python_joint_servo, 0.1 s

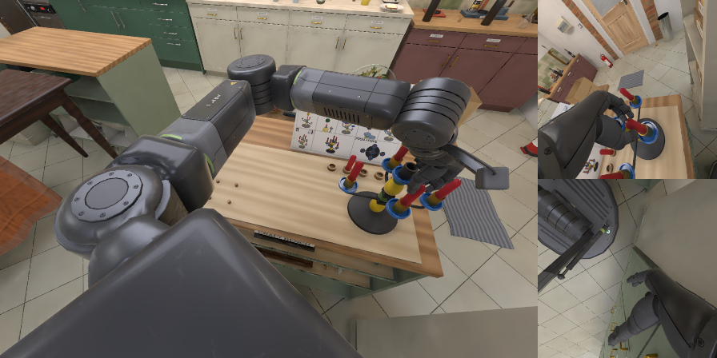R joints -32 12 1 117 0 -108 0, 38 -296 735, -86 -17 -48, 50 -9 -86, 96, tips 15 -12 123, 24 105 124, 6 106 125, -10 40 66, -21 39 60. L joints 87 26 -80 111 60 -76 56, 447 -16 1096, 1 -3 -100, -87 50 -3, 20, tips 15 -30 125, 24 -65 126, 6 -65 125, -10 -43 56, -22 -42 51. Torso joints 369. Base. Head 44 53. Camera 45 51 1453, 43 42 -80, 69 -72 0
right.servo_j([-0.562, 0.203, 0.010, 2.051, 0.008, -1.889, -0.003])
right.gripper.move(0.096)
right.move_thumb(0.015, -0.012, 0.123)
right.move_index(0.024, 0.105, 0.124)
right.move_middle(0.006, 0.106, 0.125)
right.move_ring(-0.010, 0.040, 0.066)
right.move_little(-0.021, 0.039, 0.060)
left.servo_j([1.526, 0.461, -1.393, 1.937, 1.050, -1.322, 0.980])
left.gripper.move(0.020)
left.move_thumb(0.015, -0.030, 0.125)
left.move_index(0.024, -0.065, 0.126)
left.move_middle(0.006, -0.065, 0.125)
left.move_ring(-0.010, -0.043, 0.056)
left.move_little(-0.022, -0.042, 0.051)
torso.move(0.369)
base.move(0.000, 0.000, 0.000)
head.move(0.767, 0.928)

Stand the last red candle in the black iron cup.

right.move_index(0.023, 0.106, 0.124)
right.move_little(-0.022, 0.039, 0.061)
left.servo_j([1.573, 0.483, -1.347, 1.900, 1.127, -1.348, 0.924])
left.gripper.move(0.032)
left.move_thumb(0.015, -0.024, 0.125)
left.move_index(0.024, -0.070, 0.126)
left.move_middle(0.006, -0.070, 0.125)
left.move_ring(-0.010, -0.040, 0.060)
left.move_little(-0.022, -0.041, 0.055)
